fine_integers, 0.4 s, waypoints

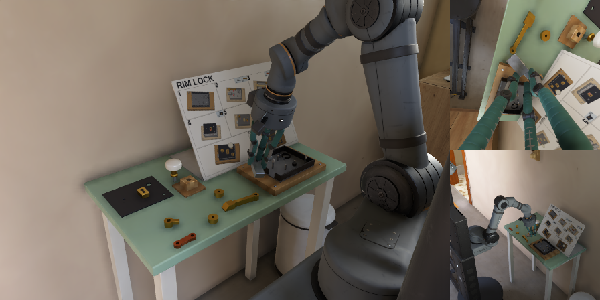R 483 -188 95, 25 -1 -97, 39 92 9, 25. Base. Camera -94 402 558, 68 -56 -47, -63 -78 1
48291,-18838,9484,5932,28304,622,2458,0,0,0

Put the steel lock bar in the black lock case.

47654,-24782,8846,15688,26182,693,1384,0,-1,0
